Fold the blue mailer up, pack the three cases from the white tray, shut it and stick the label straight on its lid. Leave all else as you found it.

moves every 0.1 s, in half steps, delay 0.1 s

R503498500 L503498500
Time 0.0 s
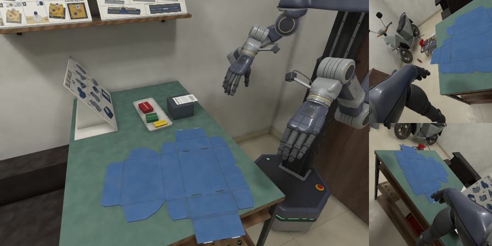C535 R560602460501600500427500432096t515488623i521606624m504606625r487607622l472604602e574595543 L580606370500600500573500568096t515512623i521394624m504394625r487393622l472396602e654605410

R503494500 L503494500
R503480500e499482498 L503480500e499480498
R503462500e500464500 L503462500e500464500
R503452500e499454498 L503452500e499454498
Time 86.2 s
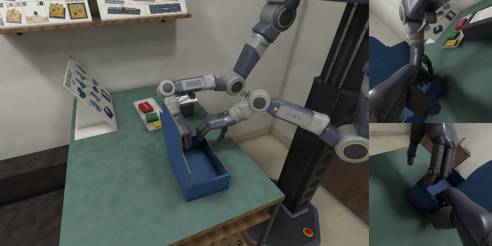C535 R496641410500600499546499411004t517549620i520568625m504567624r487565621l473565609e550595461 L524629409482598503597519486059t515488624i521409625m504419625r487419621l473417609e626607370

R503494500t500497500i500503500m500503500r500504500l500503500 L491446418496514483500t501483498i500507500m500505499r500501500l500501500
R510454497497508500500t500496500i500504500m500504500r500504500l500505500 L488452397498518486500t503468493i500512499m501510498
R516416494494518500500t499477503i500511500m500511501r500511500l500511500 L490460390504518486500t500501500i500501500m500502500l500501500
R512408505493520501500t499462503i500519500m500519501r500514501l500517500 L493472385512514487500i500501500m500498501
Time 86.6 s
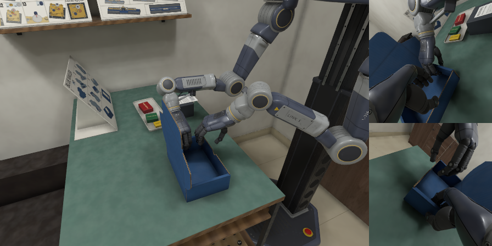C535 R497635409500600498542498409013t517544621i520573625m504571624r487569621l473569609e551596461 L522619390493600503597507475026t516467621i521425625m504426624r487420621l473419609e618606368

R504422523492516499500t499461503i501522500m500522501r500521501l500519499 L496482382520512486500
R493450559488510505500t499475501i501513500m500514500r500515500l500513499 L498490381525512486500
R483478594486506512500i501503500m500504500 L497494379526512488500
R476494610488508513500i500497500 L498494381528512487500
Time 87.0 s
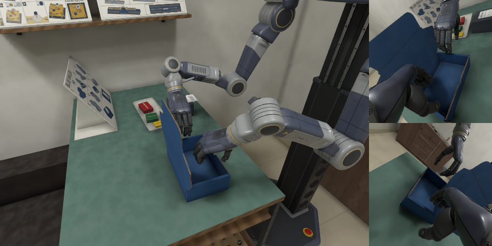C535 R496620418496599490533492406074t515504625i521594625m504593625r487590622l473590609e554598464 L521615364504598519594502467048t515484624i521422626m504422625r487421621l472419609e609604361

R469498611490512513500i500497500l500501500 L499492382528510487500
R457502603495526510500 L499494388526508488500
R446506594497540505500l499502500 L497496398525506489500
R439510589500550503500 L487498417526496491500
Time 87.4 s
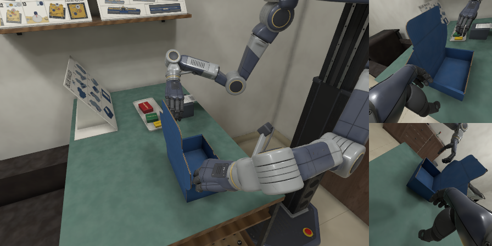C535 R487620441486598485518488402073t515503624i521591625m504591625r487591621l473592608e556600471 L521614340515591538592501460048t515485624i521422626m504422625r487421621l472419609e597596347

R434512586501556502500 L475498434530482492500
R431512583500558500500 L460498450536468496500
R430510584500558500500 L449500462539458496500
R430510584501560502500 L448502473539454496500
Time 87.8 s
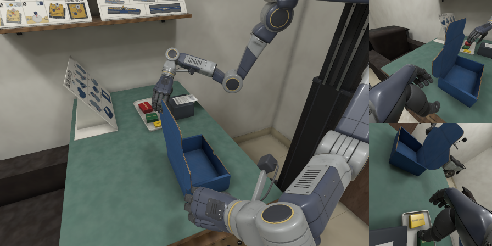C535 R472623460481598492477487404073t515503624i521591625m504591625r487591621l473591609e555599474 L513613327511577563597506476048t515485624i521422626m504422625r487421621l472419609e590586337

R430510584501560502500 L448502479537452497500
R430510584501560502500 L449502483536452498500
R430510581501560502500 L450502485536454498500
R428510582501560502500 L457504487533460498500
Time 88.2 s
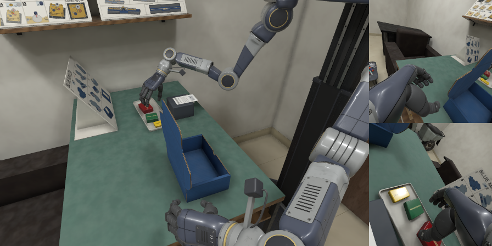C535 R456626479479598501437488424073t515503624i521591625m504591625r487591621l472591609e551597476 L500612322486556582599505513048t515485624i521422626m504422625r487421621l472419609e587584337

R430510578501556502500 L465504490526468499500
R454504550503538503500 L482502494514480498500
R483500520503516503500
R498498501501504502500
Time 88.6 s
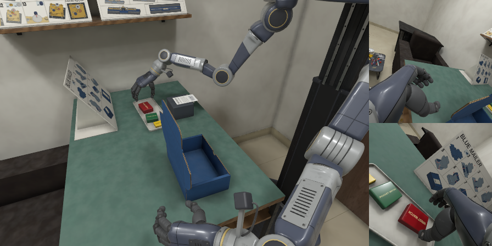C535 R444628494481598509415488449073t515503624i521591625m504591625r487591621l472591609e545593478 L493612321470542586595500533048t515485624i521422626m504422625r487421621l472419609e586586340

hold
hold
hold
hold
hold
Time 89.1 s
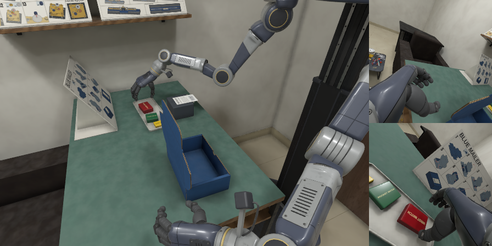C535 R444628493481598509415488449073t515503624i521591625m504591625r487591621l472591609e545593477 L493612321470543586595500533048t515485624i521422626m504422625r487421621l472419609e587586340

hold
R504496502 L503498503
hold
R503498500
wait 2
R502530499t500502500i500498500r500499500l500501500
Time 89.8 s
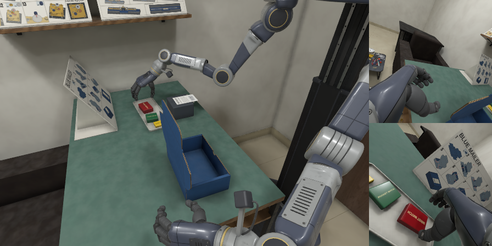C535 R444627493481598509415488449073t515503624i521591625m504591625r487591621l472591609e545593477 L493612321470543585595500533048t515485624i521422626m504422625r487421621l472419609e587586340

R500558500t500508500i500496500m500498499
R501552502t500503500i500498500m500499500
R501532502t500499500i500501500
R503526500i500502500
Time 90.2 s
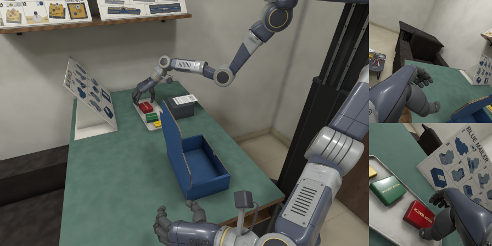C535 R444636493481598509415488449066t515508625i521588625m504590625r487590621l472592608e546593477 L493612321470543585595500533048t515485624i521422626m504422625r487421621l472419609e587586340

R504524499i500501500
R503514500
R503504500
hold
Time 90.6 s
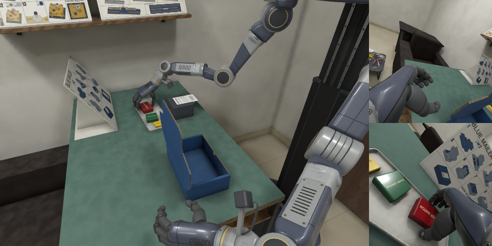C535 R444642493481598509415488450070t515504625i521590625m504590625r487590621l472592608e546594477 L493612321470543585595500533048t515485624i521422626m504422625r487421621l472419609e587586340

hold
Rt500504500i500496500m500496500r500495500l500494501
Rt500511500i500488500m500488500r500488500l500487501
Rt500511500i500488500m500488500r500488500
Rt500505500i500494500m500493500r500495500l500497500
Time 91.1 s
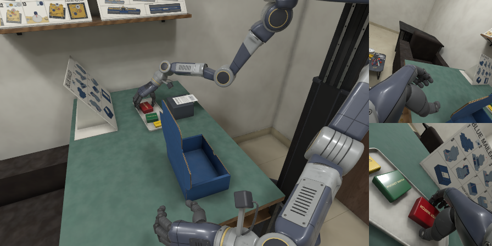C535 R444642494481598509415488450063t515508625i521585625m504586626r487585621l473585610e546594477 L493612321470543585595500533048t515485624i521422626m504422625r487421621l472419609e587586340

Rt501509499i500496500m500499499r500497500l500499500
Rt502527495i500489498m500496498r500497500
Rt504542487i500480496m500491497r501495499
Rt503543486i500478495m500489497r501494499
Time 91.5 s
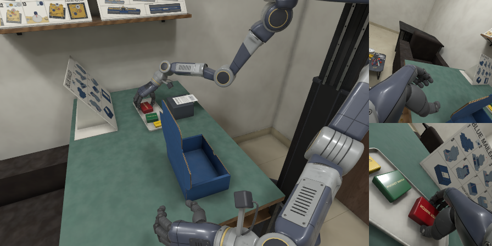C535 R444642494481598509415488450051t516514624i521580625m504580625r487580622l473580610e546594477 L493612321470543585595500533048t515485624i521422626m504422625r487421621l472419609e587586340

R502494499t503544485i499473494m500485497r501493499l500496500
R502474499t502541486i499474494
R503450497t501537489i499477496m500486498r500494499
R512432487500492500500t500532492i500481497m500490498r500495500
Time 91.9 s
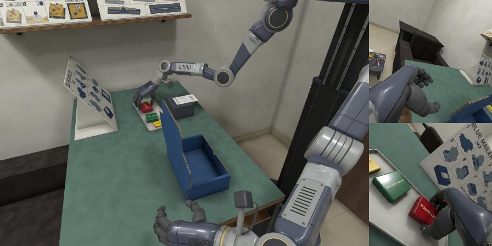C535 R444640493481598509415488449049t516516624i521580625m504580625r487579621l473576610e546594477 L493612321470543585595500533048t515485624i521422626m504422625r487421621l472419609e587586340

R528426471500480500500t499525495i500485498m500492499r500496500
R549444447500462500500t498519497i500488499m500494499r501498500
R568466426500448500500t498514498i500491499m501495499
R576478417499440498500t498512498i500493499m501496499
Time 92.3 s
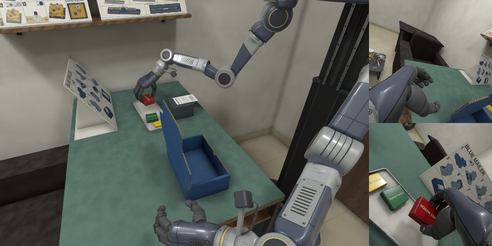C535 R450626487479598506424488437050t516514625i521579625m504580625r487579622l473576609e548595477 L493612321470543586595500533048t515485624i521422626m504422625r487421621l472419609e587586340

R575480415499440498500t499515498i500492499m500495499
R575480415499440498500t500522496i500489498m500494499
R575480415499440498500t502531493i500484497m500491498r500496499
R574480418499440498500t502533492i500483497
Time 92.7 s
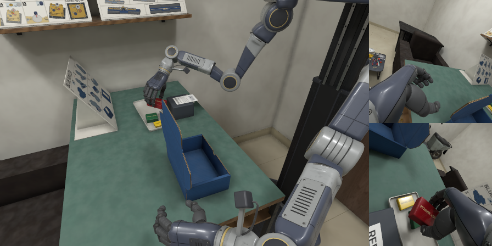C535 R466621468478598497458488410050t514513624i521579625m504579625r488580622l473576609e553598475 L493612321470543586595500533048t515485624i521422626m504422625r487421621l472419609e587586340

R574480418499438498500t502534492i499482497m500490498l500499500
R575480415499438498500t502533492
R572480415499442498500t502532492i499483497r500496500
R568484410499452498500t502529493i500484497m500491498
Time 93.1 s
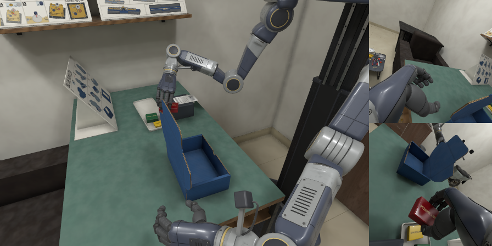C535 R482617449482598488503488401049t515514624i521578625m504579625r487579621l473575609e555599473 L493612321470543586595500533048t515485624i521422626m504422625r487421621l472419609e587586340

R561490405499462498500t501527494i500485497
R553498399499476498500t501525495i500486498m500492499
R546504394499490498500t500524495i500487498
R541506391
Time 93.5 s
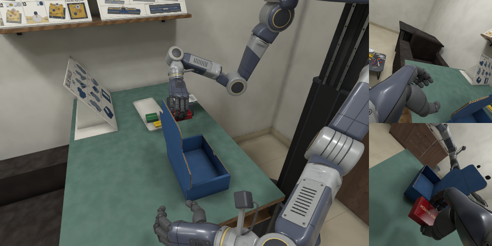C535 R495615428487598483531488406050t515514624i521578625m504579625r487579622l473575609e557600469 L493612321470543586595500533048t515485624i521422626m504422625r487421621l472419609e587586340

R540506390t500523496r500497500
R538508391498500501500i499488498m500493498
R538508391t500522496
R540508392
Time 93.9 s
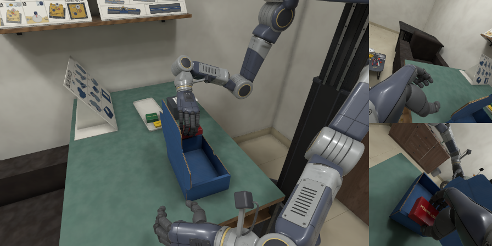C535 R503617404487598483532488406050t515514624i521578625m504579626r487579622l473575609e561601463 L493612321470543586595500533048t515485624i521422626m504422625r487421621l472419609e587586340

R538508394t500525495i500487498
R530516409t501527495i500486498m501492499r501496499
R521528432t501528494i500485498
R507548459
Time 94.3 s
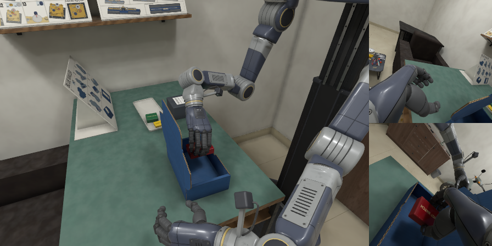C535 R511620381487598483532488406050t515514624i521578625m504579625r487579622l473575609e561600458 L493612321470543586595500533048t515485624i521422626m504422625r487421621l472419609e587586340

R497564481
R493566495m500492498r500497500
R493556501t500526495i500486498
R496540501
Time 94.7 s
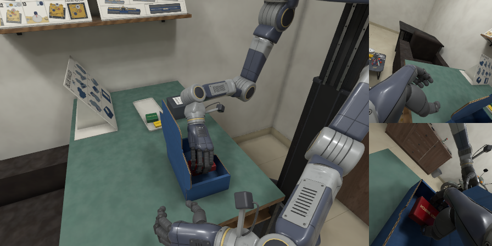C535 R512633374487598483532488406050t515514624i521578625m504579626r487579621l473575609e562601457 L493612321470543586595500533048t515485624i521422626m504422625r487421621l472419609e587586340

R500526503t500525495
R501520504i499487498
R500518503
hold
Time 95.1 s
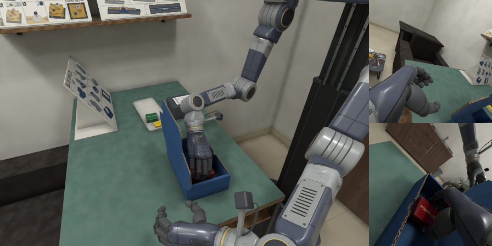C535 R511640374487598483532488406050t515514624i521578625m504579626r487579622l473575609e563601457 L493612321470543586595500533048t515485624i521422626m504422625r487421621l472419609e587586340

R501500502
hold
hold
hold
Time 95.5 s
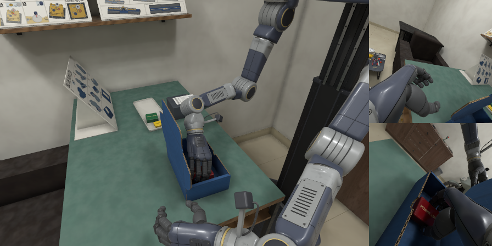C535 R511642374487598483532488406050t515514624i521578625m504579626r487579622l473575609e563601457 L493612321470543586595500533048t515485624i521422626m504422625r487421621l472419609e587586340

hold
R500498503
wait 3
R503500503t500513498i500493499m500496499r500498500
Rt501500500i500499500m500499500r500499500
Rt500498500i500502500m500501500r500502500l500502500
Rt500498500i500503500m500503500r500503500l500503500
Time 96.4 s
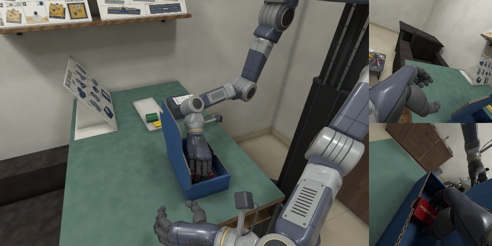C535 R511642375487598483532488406052t515512624i521579625m504579626r487579622l473575609e563601457 L493612321470543586595500533048t515485624i521422626m504422625r487421621l472419609e587586340

Rt500497500i500504500m500504500r500505500l500505500
Rt500493500i500507500m500508500r500507500l500511500
Rt500495500i500505500m500505500l500509500
Rt500497500
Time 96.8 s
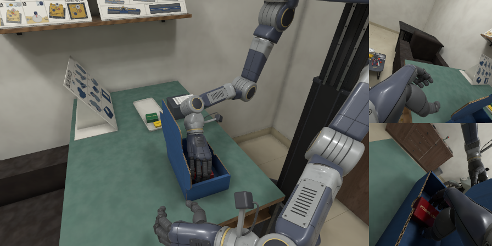C535 R511642375487598483532488406063t515507624i521585626m504585626r487585622l473584610e563601457 L493612321470543586595500533048t515485624i521422626m504422625r487421621l472419609e587586340

Rt500501500l500503500
Rt500501500
R501484502
R501460502
R507434505505500503500
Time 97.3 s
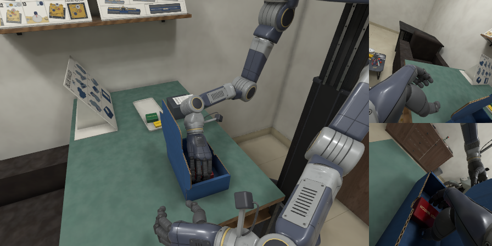C535 R511641375487598483532488406065t515507624i521586625m504587626r487587622l473589609e563601457 L493612321470543586595500533048t515485624i521422626m504422625r487421621l472419609e587586340

R515414508515500505500
R514418525517500504500
R497440552513500502500
R481466579507500502500
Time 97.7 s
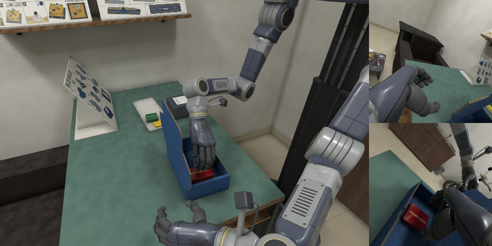C535 R513624377484598491532496405065t515507624i521586625m504587626r487587622l473589609e561600456 L493612321470542586595500533048t515485624i521422626m504422625r487421621l472419609e587586340

R468486601
R462496612
R460498613
R462498612
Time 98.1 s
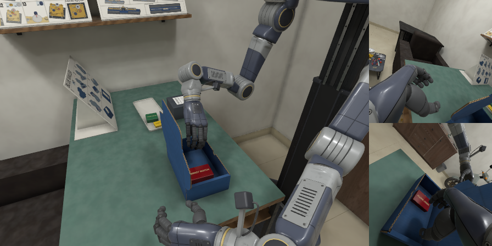C535 R508620394483598493532499405065t515507624i521586625m504587626r487587622l473589609e561601462 L493612321470542586595500533048t515485624i521422626m504422625r487421621l472419609e587586340

R462500612
R464500605502500499500
R467498594502502499500
R470498576502510499500
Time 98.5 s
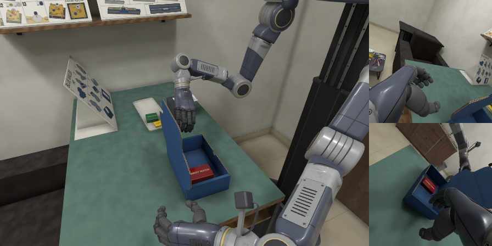C535 R498620421483598493532499405065t515507624i521586625m504587626r487587622l473589609e560601467 L493612321470543586595500533048t515485624i521422626m504422625r487421621l472419609e587586340

R473498555502520499500
R474498538501534502500
R472498529501546502500
R470500520501560502500
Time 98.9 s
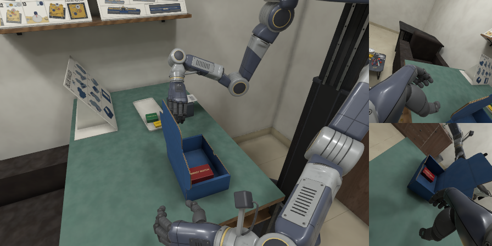C535 R491619434483598496517499401065t515507624i521586625m504587626r487587622l473589609e559601470 L493612321470543586595500533048t515485624i521422626m504422625r487421621l472419609e587586340

R468500512501572502500
R467500510500574500500
R466502513498572501500
R466506519500566503500
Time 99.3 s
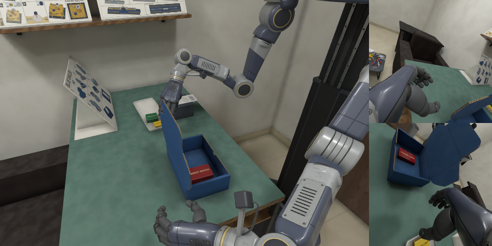C535 R484620438484599506467500406065t515507624i521586625m504587626r487587622l473589609e565603469 L493612321470543586595500533048t515485624i521422626m504422625r487421621l472419609e587586340

R468510525501560502500
R466514534501554502500
R464518544501548502500
R462522554501544502500
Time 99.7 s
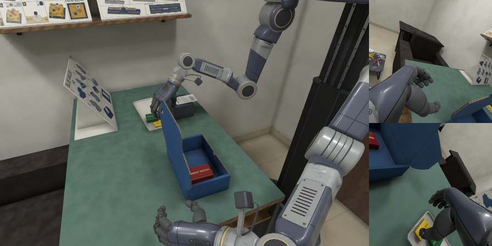C535 R476622444488598513428500431065t515507624i521586625m504587626r487587622l473589609e568604467 L493612321470543586595500533048t515485624i521422626m504422625r487421621l472419609e587586340

R460524561500544503500
R469520550498534501500
R488508523500516500500
R498500504
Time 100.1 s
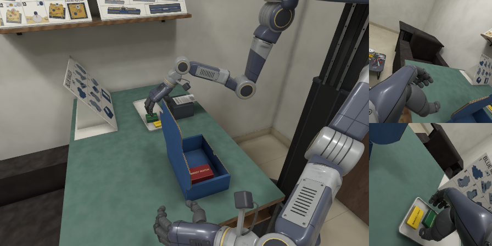C535 R468627456492599515410500456065t515507624i521586625m504587626r487587622l473589609e566603467 L493612321470543585595500533048t515485624i521422626m504422625r487421621l472419609e587586340

hold
hold
hold
R503532500t500498500i500503500m500502500r500502500l500503499
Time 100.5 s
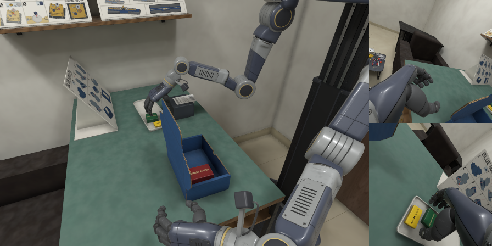C535 R467627456492598516409500458065t515507624i521586625m504587626r487587622l473589609e566603467 L493612321470543586595500533048t515485624i521422626m504422625r487421621l472419609e587586340

R503560500500498500500
R503556500
R501540502
R501534502
